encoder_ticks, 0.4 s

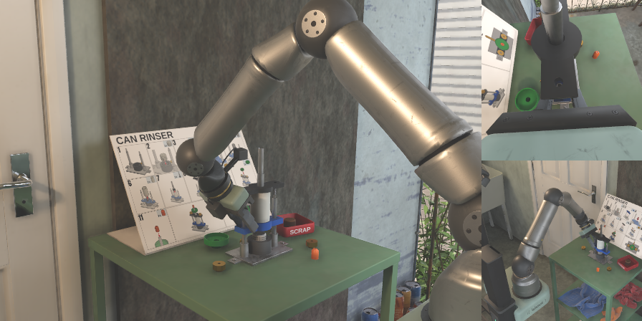R joints -7 41 7 98 -50 63 -46, 571 -33 81, 0 -64 -77, -100 0 0, 32. Torso joints 533. Camera -201 701 450, 72 -67 -20, -68 -73 1
1973,2510,2126,3166,1477,2764,1530,32,533

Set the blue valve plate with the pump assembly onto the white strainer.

1962,2541,2115,3169,1457,2742,1561,22,533
